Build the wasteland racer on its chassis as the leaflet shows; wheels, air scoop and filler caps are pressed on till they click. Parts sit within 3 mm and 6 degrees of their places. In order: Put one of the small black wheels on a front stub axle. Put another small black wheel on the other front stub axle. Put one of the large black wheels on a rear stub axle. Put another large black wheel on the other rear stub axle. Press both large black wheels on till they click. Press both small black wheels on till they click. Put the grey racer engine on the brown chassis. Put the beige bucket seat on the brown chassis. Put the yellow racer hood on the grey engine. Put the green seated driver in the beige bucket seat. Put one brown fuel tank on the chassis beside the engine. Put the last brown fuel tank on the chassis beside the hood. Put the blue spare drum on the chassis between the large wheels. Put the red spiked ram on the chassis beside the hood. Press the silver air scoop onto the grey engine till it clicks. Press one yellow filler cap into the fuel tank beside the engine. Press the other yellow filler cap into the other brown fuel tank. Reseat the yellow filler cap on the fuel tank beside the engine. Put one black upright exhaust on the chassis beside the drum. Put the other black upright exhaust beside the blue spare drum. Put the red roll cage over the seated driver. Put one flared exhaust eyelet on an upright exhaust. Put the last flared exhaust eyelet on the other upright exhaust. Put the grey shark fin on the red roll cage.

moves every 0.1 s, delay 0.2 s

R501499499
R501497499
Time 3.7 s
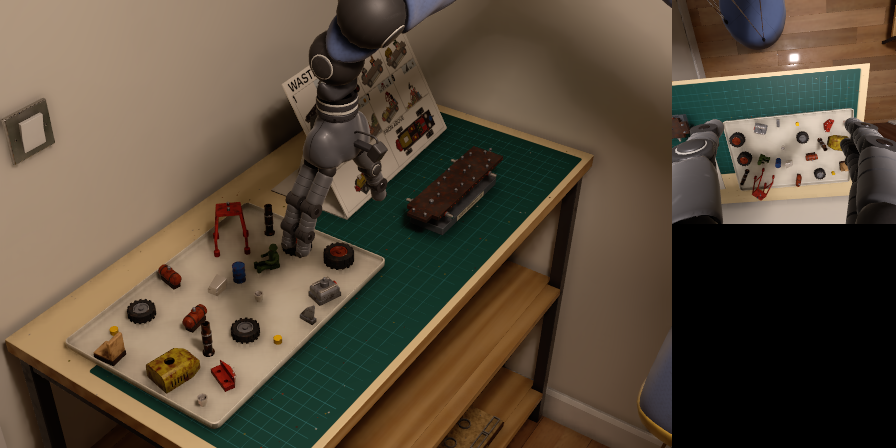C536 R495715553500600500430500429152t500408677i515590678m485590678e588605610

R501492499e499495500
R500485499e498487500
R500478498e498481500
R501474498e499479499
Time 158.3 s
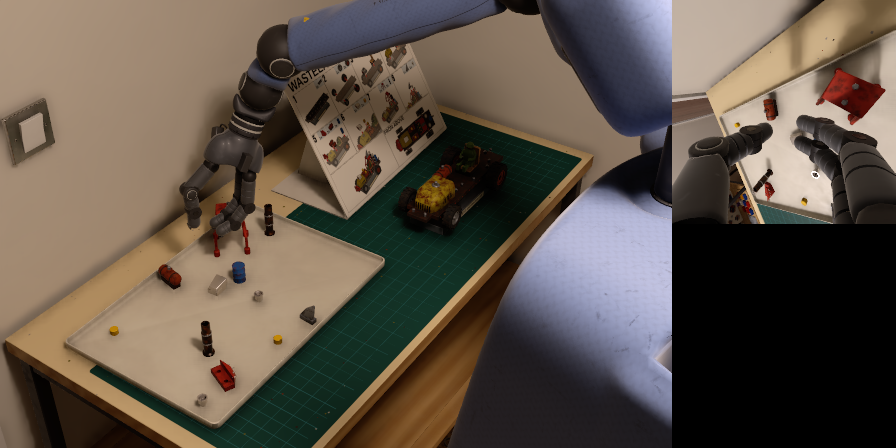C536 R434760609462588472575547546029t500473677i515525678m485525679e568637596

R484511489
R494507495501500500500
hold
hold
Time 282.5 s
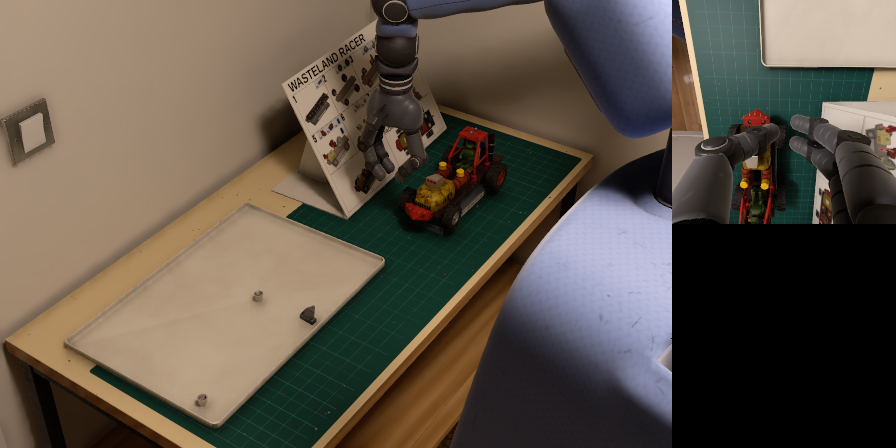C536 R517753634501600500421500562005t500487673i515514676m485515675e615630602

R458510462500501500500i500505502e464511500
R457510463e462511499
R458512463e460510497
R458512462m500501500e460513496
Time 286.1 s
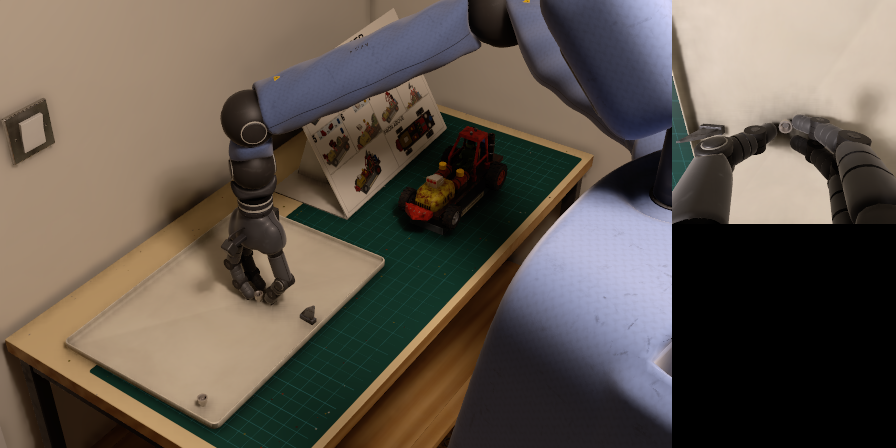C536 R461781587501600500422501563018t500479677i515520678m485519678e559649594

Rt500505500i500495500m500495500
Rt500505500i500495500m500495500
Rt500501500i500499500m500495500
Rt500499500m500494500
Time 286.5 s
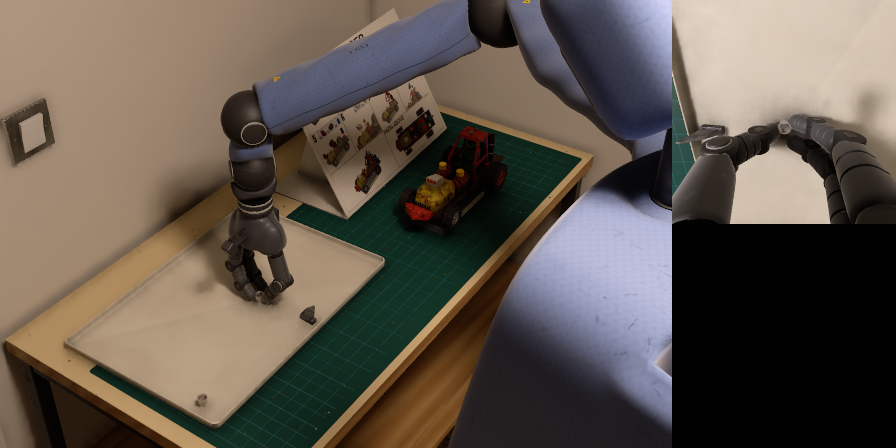C536 R461781586501600500422501563008t500484677i515515678m485514678e559649594

Rt500504498i500496498m500499499
Rt500507497i500494498m500498498
Rt500508497m500499498
R500499499i500494498
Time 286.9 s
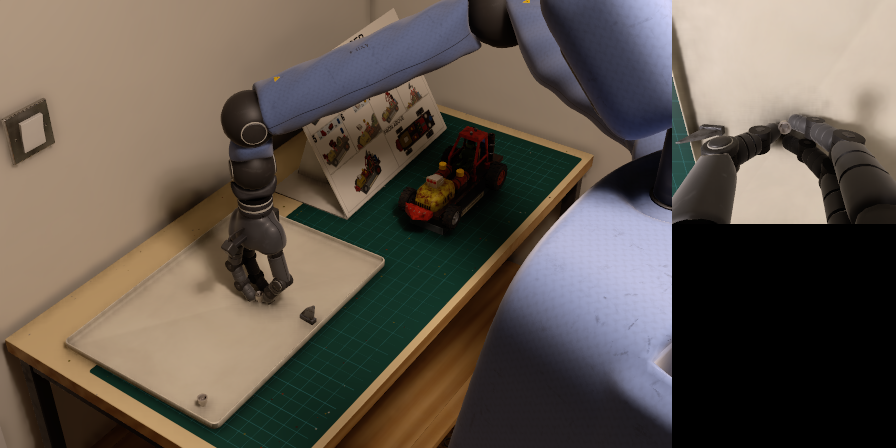C536 R461781586501600500422501563004t500485677i515515679m485508678e559649594

R500497499
R501493500t500505498
R504487503i500493497
R512481510
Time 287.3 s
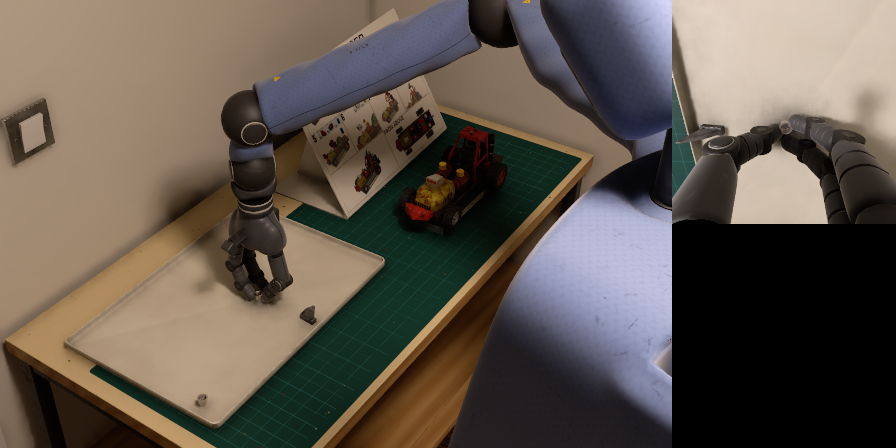C536 R461781587501600500422501563002t500487676i515515679m485507676e559649594

R521477519500499500500
R529475527e531483510
R534475532500498500500e535481510
R537476534e536483509
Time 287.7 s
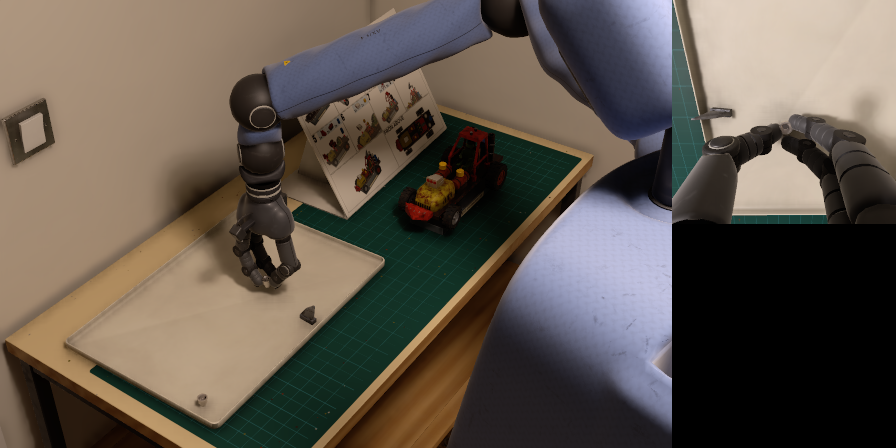C536 R466774591501600500422500563002t500487676i515515678m485507676e565645596

R537477535500498499500
R537479535
R537480536500498499500e535491506
R538481536e533489504
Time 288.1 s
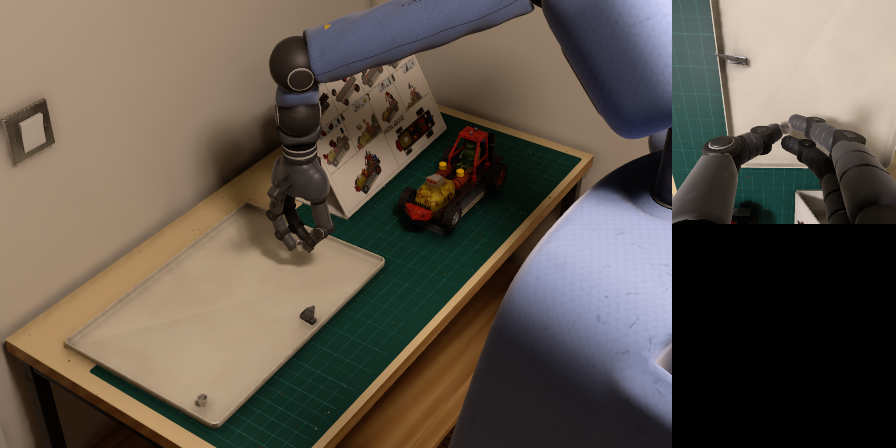C536 R481765606500600500420500561002t500487676i515515678m485507676e581637600

R538481536500499500500e532489503
R538482535500499500500e530491502
R538482536500498499500
R538484535500498499500
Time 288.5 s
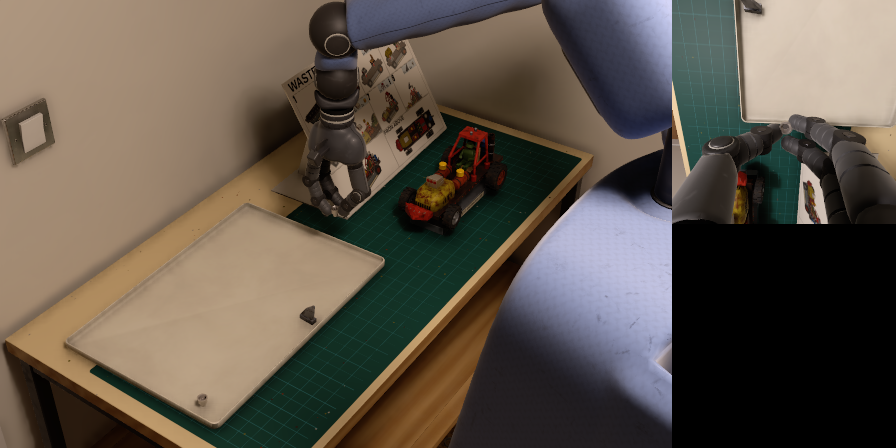C536 R498757621500600500419501559002t500487676i515515678m485507676e597632602

R538483536
R540484537501499500500e525495500
R539486536501498500500e522494499
R539487536500498499500e519494498
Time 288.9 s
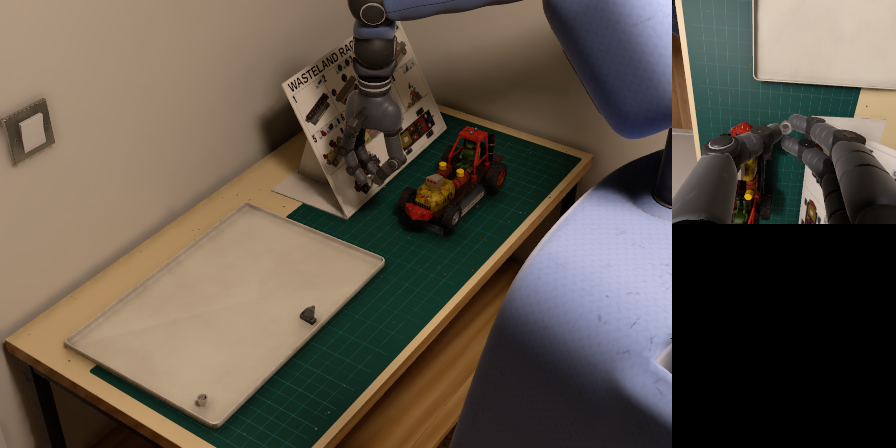C536 R516750639500600499418501557002t500487676i515515678m485507676e614627602

R539487536500498499500
R539488537
R539489537501499500500
R540492537e511500499
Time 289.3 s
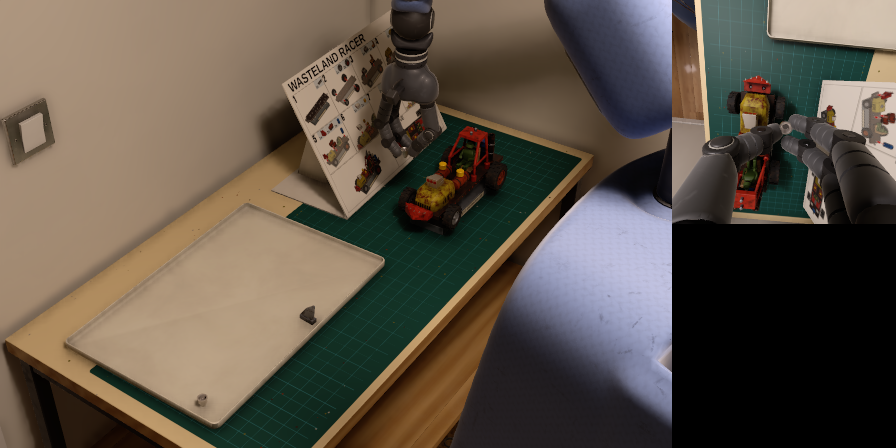C536 R531745653500600499416501554002t500487676i515515678m485507676e621625601

R540493537501499499500
R539496537501498499500
R539500536
R536507532e498509502
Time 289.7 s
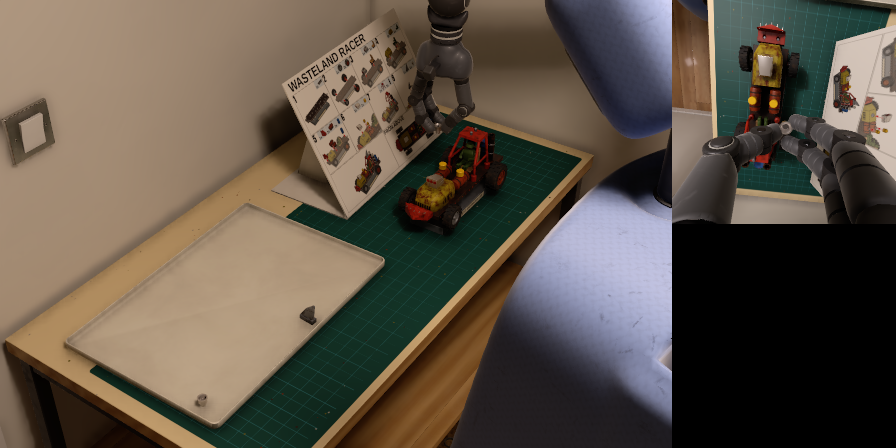C536 R549742670500600499415501553002t500487676i515515678m485507676e628625600

R530513527
R519515516501499499500
R510514507
R503507501501500500500
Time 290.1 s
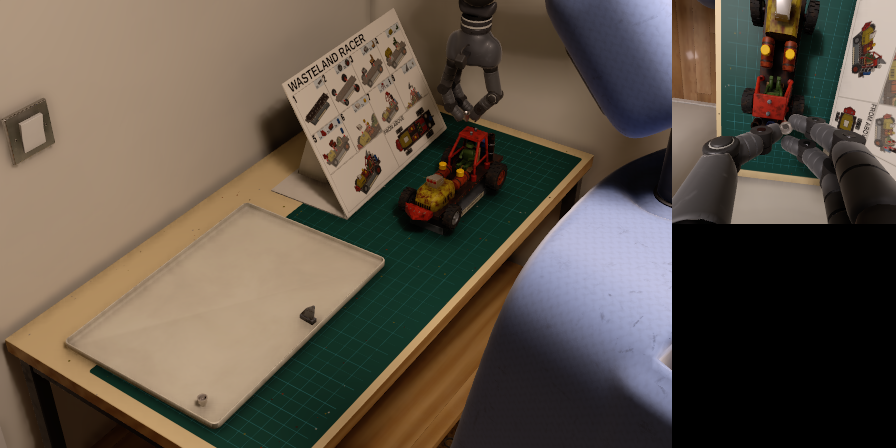C536 R564745684500600499415501552002t500487676i515515678m485507676e629627601

R501502499
R500499498
hold
hold
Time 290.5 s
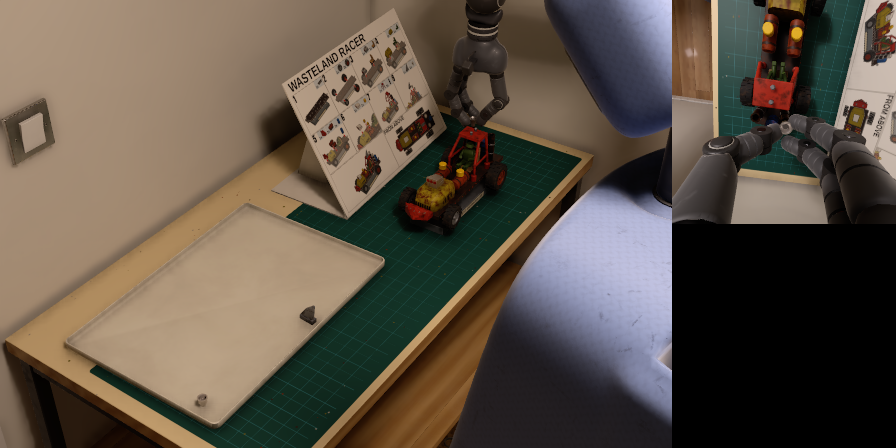C536 R567750686501600499414501552002t500487676i515515678m485507676e629630601

hold
Rt500504499i500492497
hold
hold
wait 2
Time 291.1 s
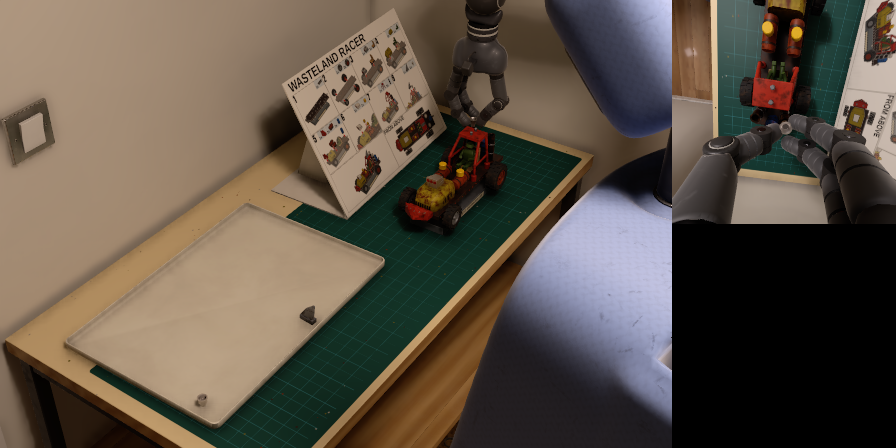C536 R567750686501600500414501552002t500487677i515515678m485507676e629630601

R500497497
hold
hold
hold
R500500498500500502500
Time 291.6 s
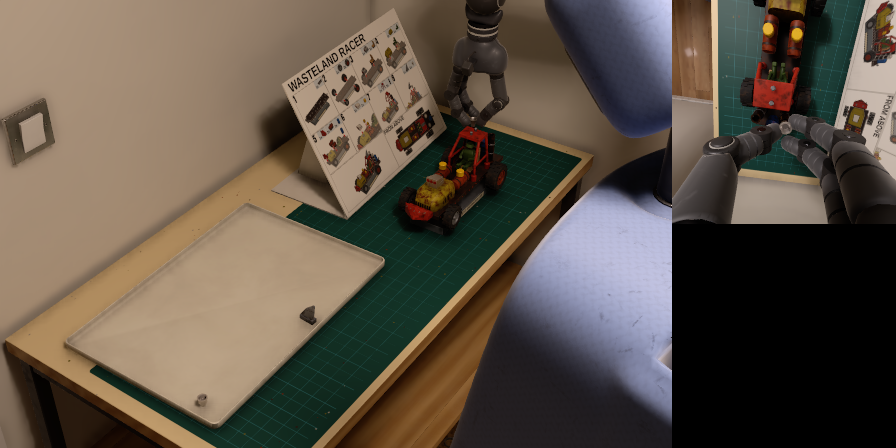C536 R567750686501600500414501552002t500487677i515515678m485507676e629630601

R500502498501500503500
R501503498
R500504498
R500504498500500501500
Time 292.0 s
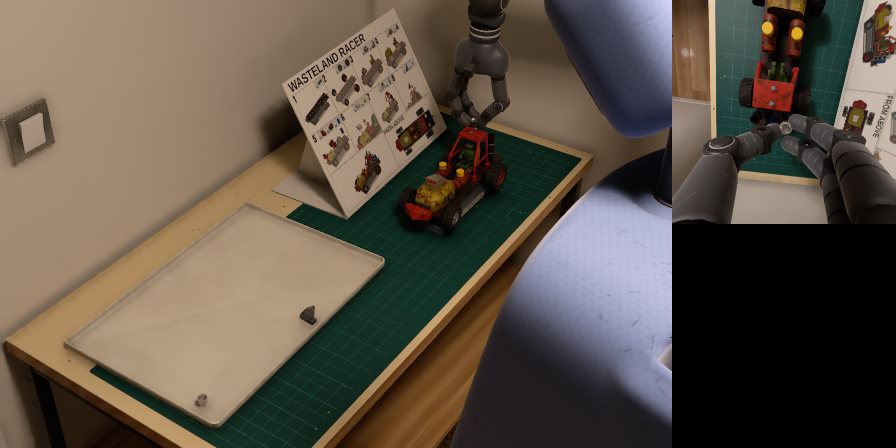C536 R567751686498600500414498552002t500487677i515515678m485507676e632631601

R500503498
R500501498
hold
hold
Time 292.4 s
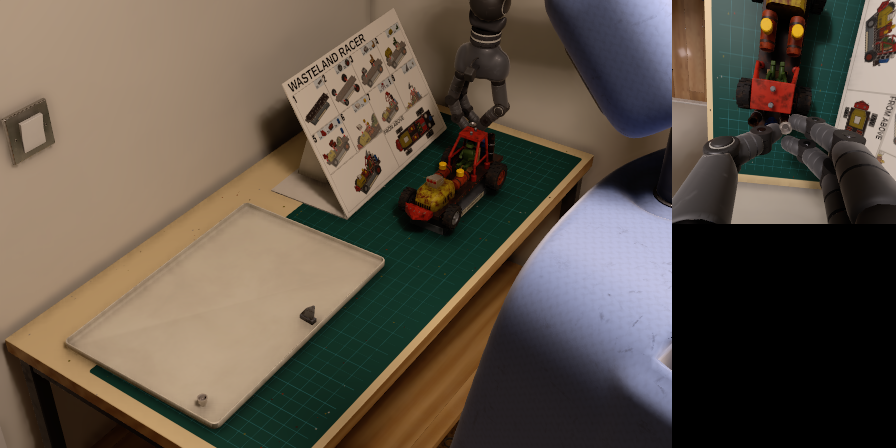C536 R567753686498600500414498552002t500487677i515515678m485507676e633632601

Rt500503499i500494498
R500498499t500501499i500498499
Rt500499500i500501500m500501500
R500498498t500498500i500502500m500503500
Rt500497500i500503500m500504500
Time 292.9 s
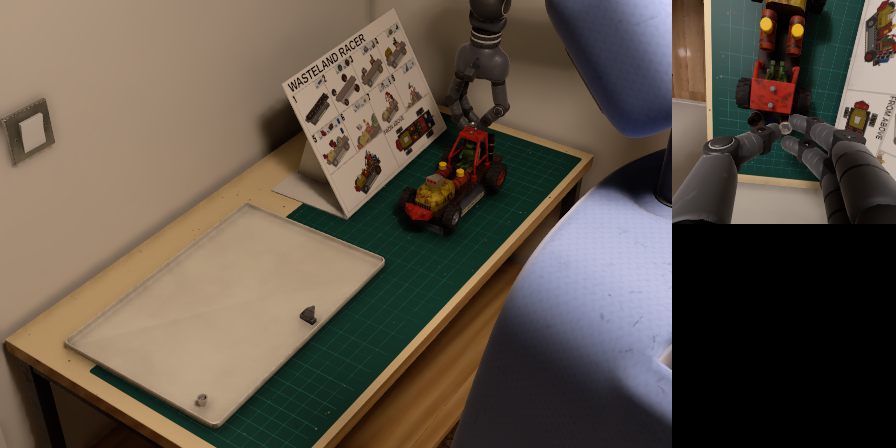C536 R567753686497600500414498552003t500486677i515515678m485507676e632632601

R500496497t500496500i500504500m500505500
R498487495t500494500i500505500m500508501
R495476491t500496500i500502500m500508502
R487471480e499485498
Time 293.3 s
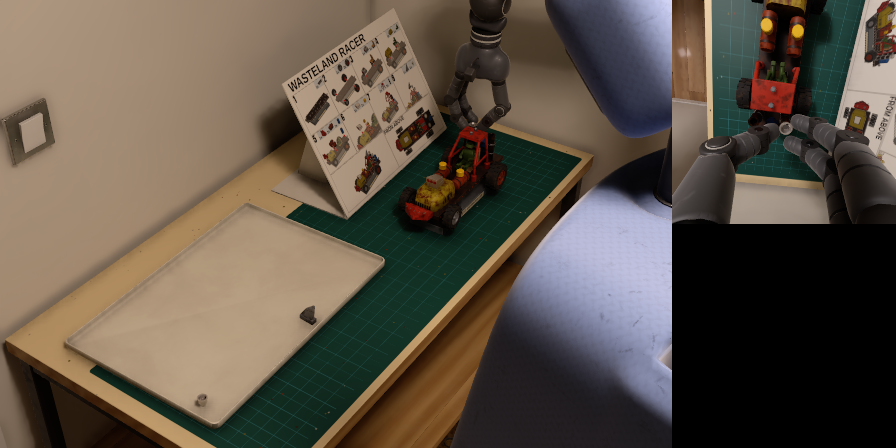C536 R567753686498600500414498552010t500482677i515519678m485511676e633632601

R478473468500500499500i500499500m500504501
R470478459
R466485454
R466492453499499500500e495497500
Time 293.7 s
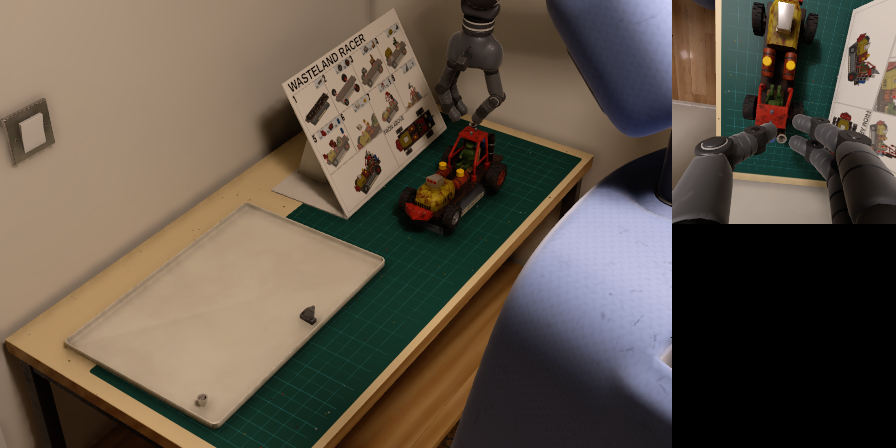C536 R560742676498600501414498552018t500479677i515520678m485519678e635626599

R466495453e491497501
R465497452e488499502
R465499452e486499502
R465501452499500499500e482503503
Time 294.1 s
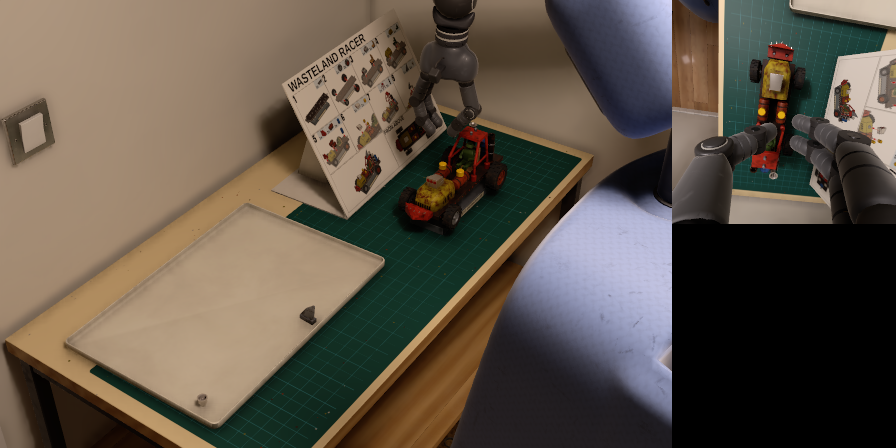C536 R543739655498600501414498551018t500479677i515520678m485519678e635622599

R466502452e481503503
R465503452499499500500e479503503
R466504452e478503503
R466505453e475504503
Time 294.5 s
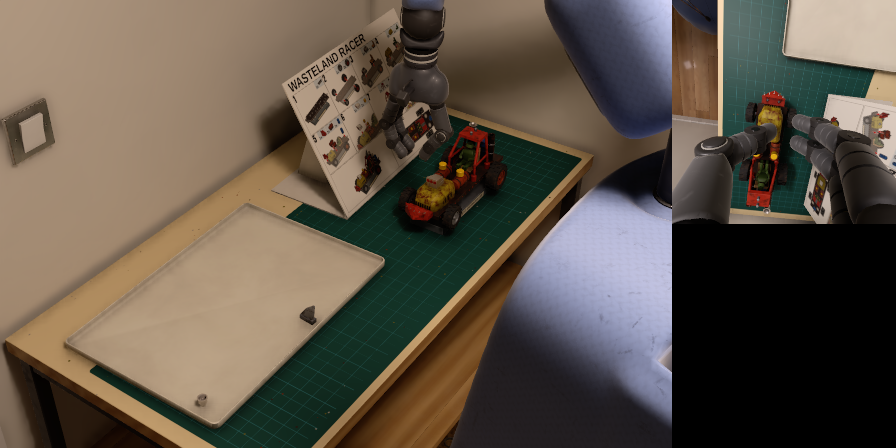C536 R530740638499600501414499551018t500479677i515520678m485519678e629622600

R465505453e473505503
R465506453e470505502
R466506453e468505501
R466507453500499500500e467507501
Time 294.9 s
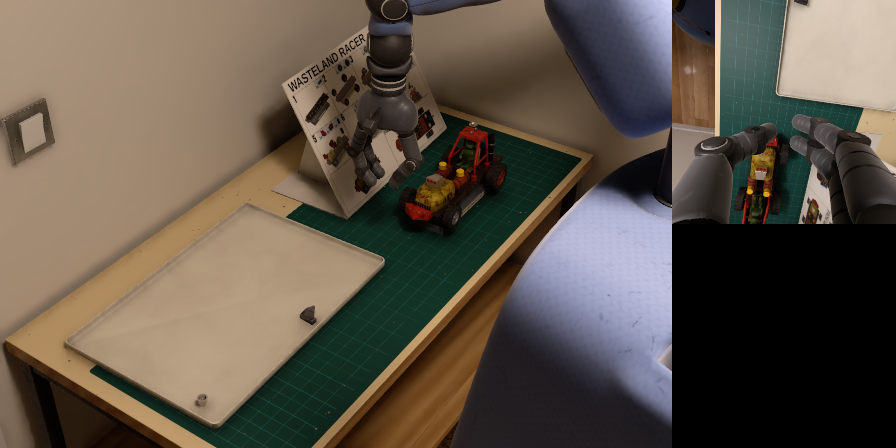C536 R515743618499600500414499550018t500479677i515520678m485519678e619622601

R466507453e464507500
R465508453e462507499
R466509453499500500500e462508498
R466510454e461510497
